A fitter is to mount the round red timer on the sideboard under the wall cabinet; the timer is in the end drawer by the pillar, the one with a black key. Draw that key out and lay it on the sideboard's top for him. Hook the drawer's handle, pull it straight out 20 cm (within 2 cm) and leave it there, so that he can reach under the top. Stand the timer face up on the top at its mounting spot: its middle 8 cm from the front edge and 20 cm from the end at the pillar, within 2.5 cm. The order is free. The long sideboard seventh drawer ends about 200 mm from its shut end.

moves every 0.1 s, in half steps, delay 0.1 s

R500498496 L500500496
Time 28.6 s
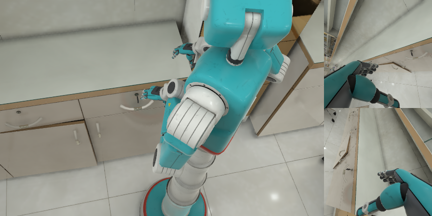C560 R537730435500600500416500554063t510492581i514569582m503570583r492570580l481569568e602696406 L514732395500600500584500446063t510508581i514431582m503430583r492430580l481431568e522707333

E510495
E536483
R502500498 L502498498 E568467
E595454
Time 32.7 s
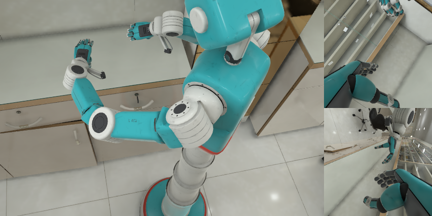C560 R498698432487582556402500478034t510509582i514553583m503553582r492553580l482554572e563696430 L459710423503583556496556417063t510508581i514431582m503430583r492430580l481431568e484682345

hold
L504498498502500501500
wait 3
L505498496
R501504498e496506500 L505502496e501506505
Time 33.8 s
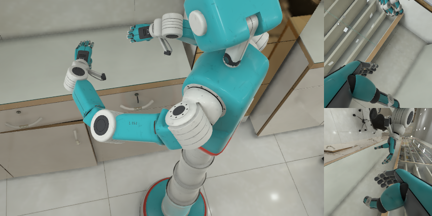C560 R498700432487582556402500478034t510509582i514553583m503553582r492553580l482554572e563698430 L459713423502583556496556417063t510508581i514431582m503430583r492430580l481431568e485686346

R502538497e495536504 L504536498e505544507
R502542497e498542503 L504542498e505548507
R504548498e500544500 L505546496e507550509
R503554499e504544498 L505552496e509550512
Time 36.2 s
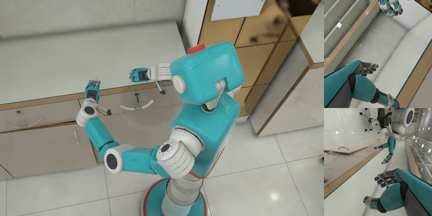C560 R498756432487582556402500478034t510509582i514553583m503553582r492553580l482554572e563752432 L459769423502583556496556417063t510508581i514431582m503430583r492430580l481431568e488746347

R504544498e496542502 L504542498e500544504
R504540498e495542501 L504540498e498544503
R501542498e495542501 L504540498e500544504
R501540498e494542503 L502538497e500544504
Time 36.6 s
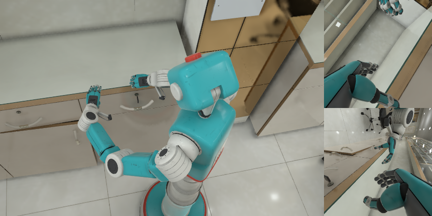C560 R499765432488582556402500478034t510509582i514553583m503553582r492553580l482554572e563761433 L459778423502583556496556417063t510508581i514431582m503430583r492430580l481431568e488756347

R501542498e496544502 L502540497e500544504
R501542498e496542502 L502542497e500544504
R501540498e496542502 L504540498e500542504
R503538499e495540501 L504538498e498542503
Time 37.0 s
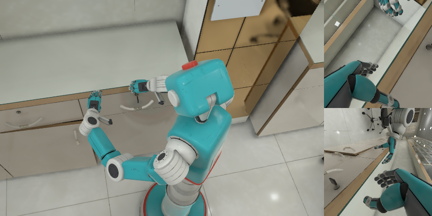C560 R498774432487582556402500478034t510509582i514553583m503553582r492553580l482554572e563771433 L459787423502583556496556417063t510508581i514431582m503430583r492430580l481431568e488766347

R504540498e496542502 L502538497e498542503
R502540497e495542504 L501540498e497544505
R501542498e494542503 L503540499e499546506
R501540498e494544503 L504540498e498546503
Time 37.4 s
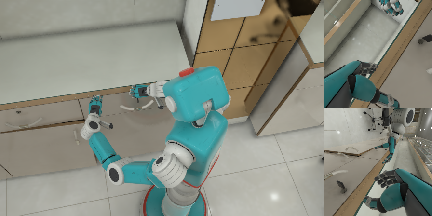C560 R499783432487582556402500478034t510509582i514553583m503553582r492553580l482554572e562779434 L459796423502583556496556417063t510508581i514431582m503430583r492430580l481431568e488776347

R501540498e495544501 L504540498e498546503
R501540498e494542503 L502538497e498544503
R501536498e493540505 L502534497e498544503
R502530497e488540505 L501528498e496542502
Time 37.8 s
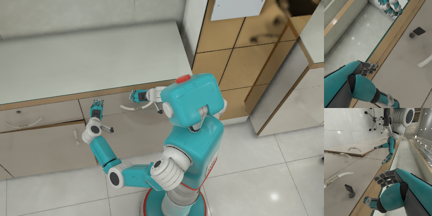C560 R498792432487582556402500478034t510509582i514553583m503553582r492553580l482554572e562789434 L459805423502583556496556417063t510508581i514431582m503430583r492430580l481431568e488786347

R502522497e491532504 L501522498e496532502
R501516498e494520503 L501514498e498520503
R503510499e499508502 L504508498e501510505
hold
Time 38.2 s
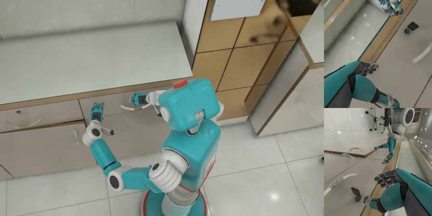C560 R498797432487582556402500478034t510509582i514553583m503553582r492553580l482554572e560795435 L459810423502583556496556417063t510508581i514431582m503430583r492430580l481431568e487793346

hold
R501500498
hold
hold
R499524513t500506500i500495499m500496500r500495500l500495500 L500508512
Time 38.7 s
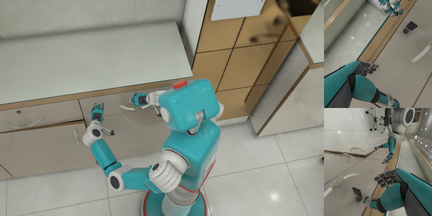C560 R499798432487582556402500478034t510509582i514553583m503553582r492553580l482554572e561796435 L459810423502583556496556417063t510508581i514431582m503430583r492430580l481431568e487794347

R495548527 L497518526
R495554532i500495500m500496500r500495500l500495500 L497522529498498499500
R497546528t500504499i500498500m500499500 L499518525
R498532520500498500500t502518494i500491498m500496499 L500512516500500500500
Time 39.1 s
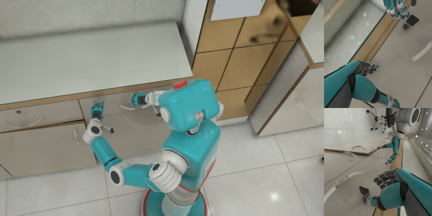C560 R498805437488582556402500478024t510514582i514548582m503549582r492548580l482549572e566796435 L458814428503583556497556417063t510508581i514431582m503430583r492430580l481431568e488792352

R499518509t501507499i500496500m500498500 L500506507
R501508503t502517494i500490498m500494499 L502502501
Rt499489503i500505501m500500501
Rt499486503
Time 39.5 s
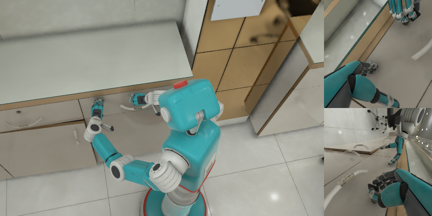C560 R497810440487582556403500478008t511525580i514541582m503546582r492547580l481548572e568796435 L458816430503583556497556417063t510508581i514431582m503430583r492431580l481431568e488791356

Rt498483503i500507501
Rt499501501i500497500m500495500r500495500l500495500 Lr499498500
Rt500507500i500496500m500495500
Ri500496500m500495500r500494500l500495500
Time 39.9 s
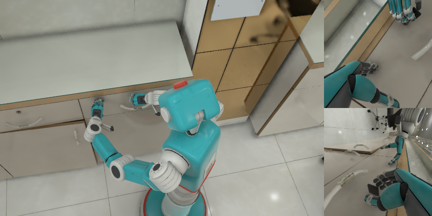C560 R497810440487582556403500478023t509513583i514546583m503546583r492546580l481547572e568796435 L458816430503583556497556417063t510508581i514431582m503430583r492431581l481431568e488791356

Rt501507499i500496500m500495500r500494500l501495500 Lr499497499
Rt500506500i500496500m500495500r500494500l500494500
Rt500505500i500496500m500495500r500494500l500495500
Rt500504500i500496500m500495500r500494500l500495500
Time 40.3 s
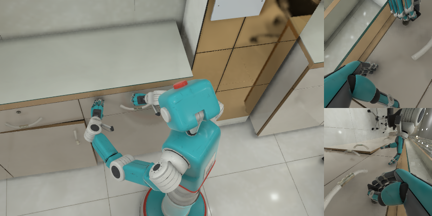C560 R497810440487582556403500478007t510523582i514540583m503539583r492539581l482540572e568796435 L458816430503583556497556417063t510508581i514431582m503430583r492431581l481431568e488791356

Ri500496500m500495500l500495500 Lr499497499
Rt500501499i500495500m500500499r500499499
Ri500495500
Rt501512496i500496498m500496498r500498499l501497500 Lr498496499
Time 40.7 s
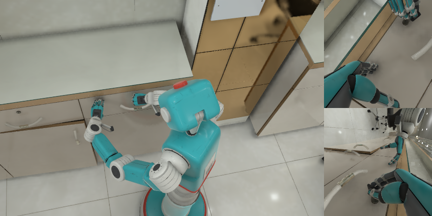C560 R497810440487582556403500478003t510523583i514536583m503535584r492534581l481534572e568796435 L458816430503583556497556417063t510508581i514431582m503430583r492431580l481431568e488791356

Rt502522491i499492496m500493498
Rt503528486i499488493m501491497r501497499
Rt503526486r501496498
Rt503524487i500487493m501491495r501495498
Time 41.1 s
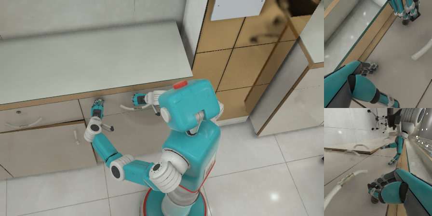C560 R497810440487582556403500478000t510526582i513536583m502535583r491535581l482532572e568796435 L458816430503583556497556417063t510508581i514431582m503430583r492430580l481431568e488791356

hold
Rr501496498
Lr498495499
R501498494
